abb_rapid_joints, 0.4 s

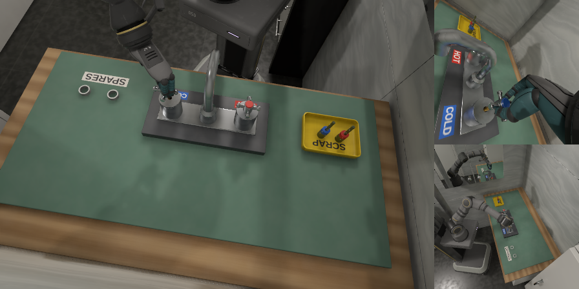R joints 131 -43 115 92 79 76 -102, 523 124 147, 0 0 -100, 38 92 1, 9, tips 13 23 105, 13 52 105, 5 38 53. Torso joints 482. Base. Camera 752 372 616, -35 -16 -92, -53 85 5
MoveAbsJ [131.1,-42.6,115.0,91.9,78.9,76.1,-101.9], vmax, fine, tool0;
g_MoveTo 8.9;
Set_thumb [13.1,23.4,104.6];
Set_index [12.9,51.9,105.4];
Set_middle [5.5,37.8,52.9];
Set_torso [481.9];
Set_base [0.0,0.0,0.0];

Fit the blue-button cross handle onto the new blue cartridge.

MoveAbsJ [130.1,-41.4,114.5,94.4,77.9,76.7,-104.1], vmax, fine, tool0;
g_MoveTo 0.0;
Set_thumb [14.5,37.5,100.6];
Set_index [15.2,38.5,100.8];
Set_middle [5.5,37.8,52.7];
Set_base [-0.1,0.0,0.0];
